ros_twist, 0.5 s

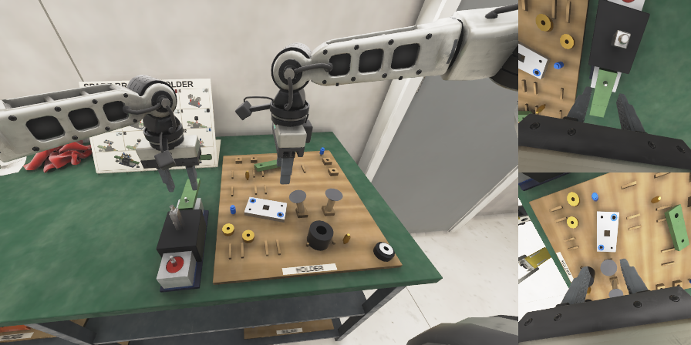R 427 -199 972, -1 0 -100, 95 -30 -1, 52. L 505 24 928, 0 0 -100, 25 97 0, 44. Base. Head -20 40. Camera 120 -29 1257, 72 -26 -65, -34 -94 0

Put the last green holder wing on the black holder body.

right_twist: {linear: {x: 0.001, y: 0.002, z: 0.000}, angular: {x: 0.00, y: 0.00, z: 0.00}}
right_gripper: {position: 0.052}
left_twist: {linear: {x: 0.001, y: 0.002, z: 0.000}, angular: {x: 0.00, y: 0.00, z: 0.00}}
left_gripper: {position: 0.044}
cmd_vel: {linear: {x: 0.000, y: 0.000}, angular: {z: 0.320}}
head: {pan: 0.00, tilt: 0.00}
